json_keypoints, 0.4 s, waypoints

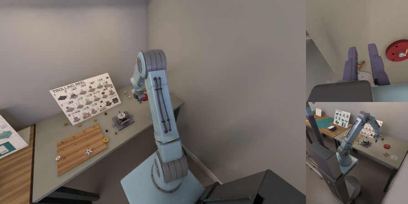R 544 -148 931, 0 0 -100, 100 9 0, 18. Base. Camera 5 135 1512, 57 -44 -70, -61 -79 0
{"arm": {"points": [544.4, -147.9, 1051.1, 525.6, -149.3, 931.1, 563.1, -146.1, 931.1]}, "base": [0.0, 0.0, 0.000]}

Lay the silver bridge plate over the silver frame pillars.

{"arm": {"points": [526.2, -278.9, 1048.8, 508.1, -272.3, 928.9, 543.3, -285.7, 928.8]}}
